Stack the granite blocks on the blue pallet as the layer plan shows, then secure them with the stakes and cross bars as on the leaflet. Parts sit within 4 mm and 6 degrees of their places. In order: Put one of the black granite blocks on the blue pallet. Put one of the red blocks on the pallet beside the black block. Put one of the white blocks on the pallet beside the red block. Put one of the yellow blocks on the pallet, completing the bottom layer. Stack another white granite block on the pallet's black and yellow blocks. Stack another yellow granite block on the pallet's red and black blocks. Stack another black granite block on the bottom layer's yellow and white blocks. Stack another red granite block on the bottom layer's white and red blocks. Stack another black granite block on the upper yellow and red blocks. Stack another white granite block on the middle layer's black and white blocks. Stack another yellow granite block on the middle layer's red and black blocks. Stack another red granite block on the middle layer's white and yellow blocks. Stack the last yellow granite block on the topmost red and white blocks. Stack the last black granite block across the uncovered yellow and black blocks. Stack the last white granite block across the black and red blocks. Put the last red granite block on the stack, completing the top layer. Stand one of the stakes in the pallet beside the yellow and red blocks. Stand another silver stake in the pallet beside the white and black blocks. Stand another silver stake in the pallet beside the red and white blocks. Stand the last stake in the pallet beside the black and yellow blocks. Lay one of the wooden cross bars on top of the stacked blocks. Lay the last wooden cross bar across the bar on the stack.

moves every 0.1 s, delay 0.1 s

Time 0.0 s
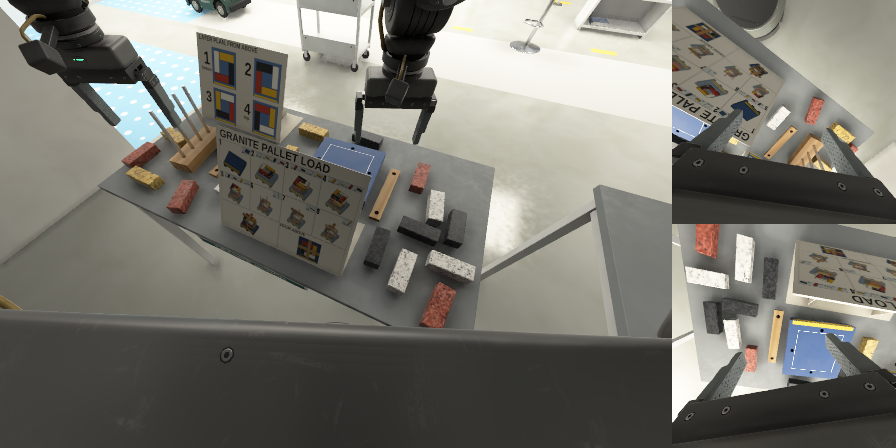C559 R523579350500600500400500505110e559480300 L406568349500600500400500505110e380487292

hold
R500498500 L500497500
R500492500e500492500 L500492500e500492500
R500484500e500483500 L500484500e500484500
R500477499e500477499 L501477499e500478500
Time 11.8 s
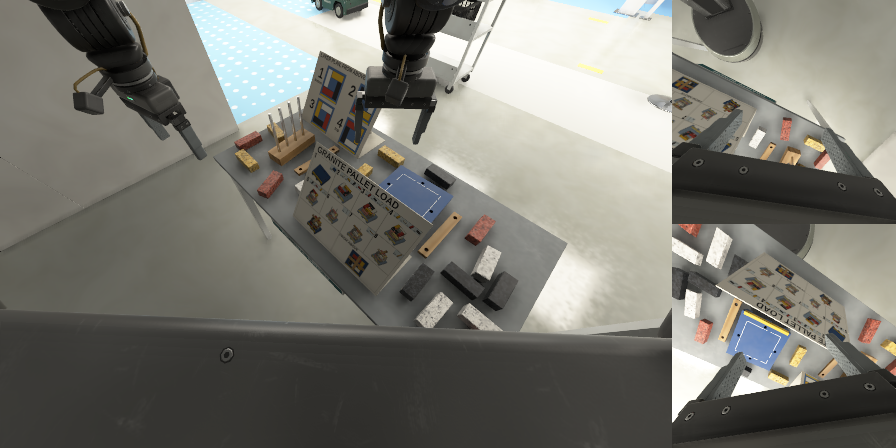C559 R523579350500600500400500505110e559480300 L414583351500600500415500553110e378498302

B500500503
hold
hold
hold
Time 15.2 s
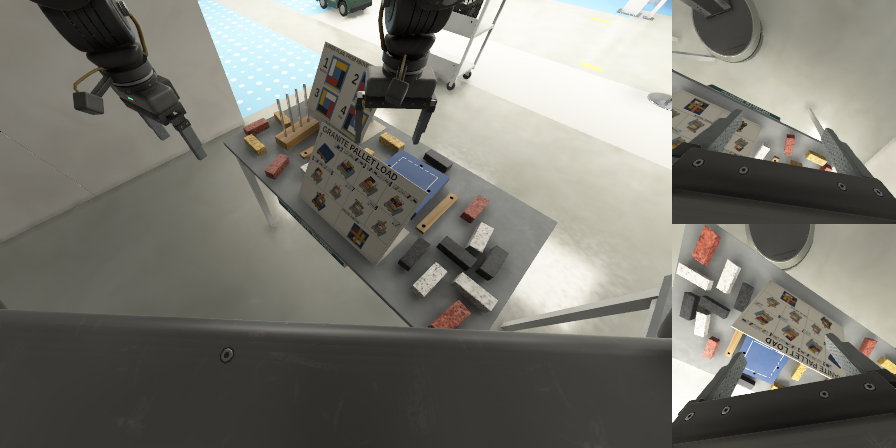C559 R523579350500600500400500505110e559480302 L414582351500600500415500553110e378498303

hold
hold
hold
B500500504
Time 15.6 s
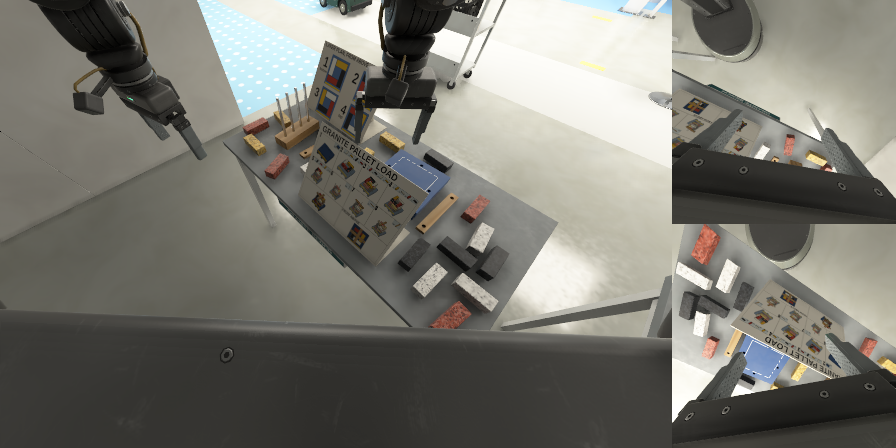C559 R523579350500600500400500505110e559480299 L414583350500600500415500553110e378498301

B500500515
B500500530
L497501501 B500500543
R496500501 B500500555
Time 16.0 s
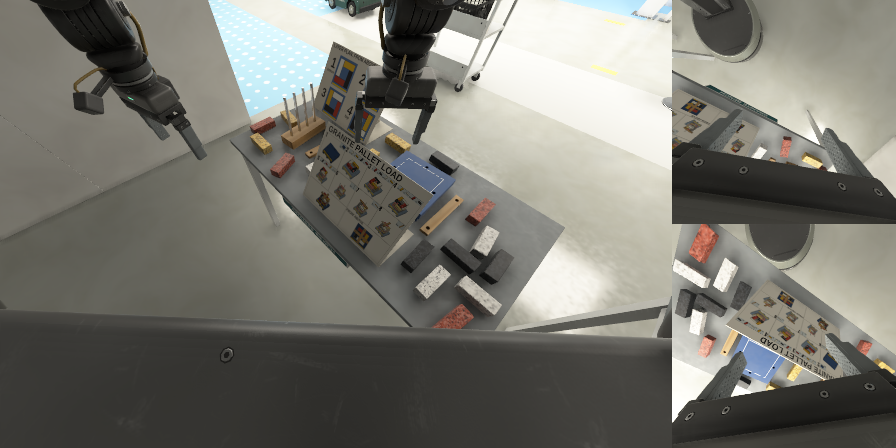C559 R523579350500600500400500505110e557480301 L414583351500600500415500553110e375498300

L497500498 B500500564
R498499498 B500500571
L500499498 B500500574
B500500573
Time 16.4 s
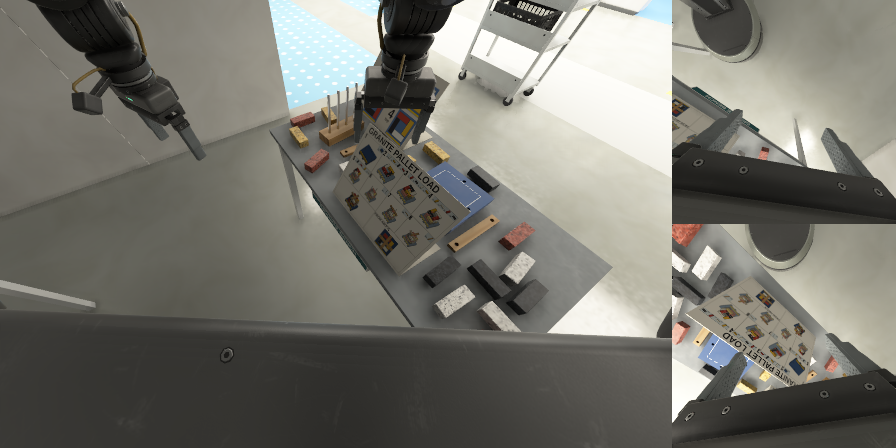C559 R523579350500600500400500505110e557480302 L413583350500600500415500553110e375498298

B500500570
B500500563
B500500554
B500500541
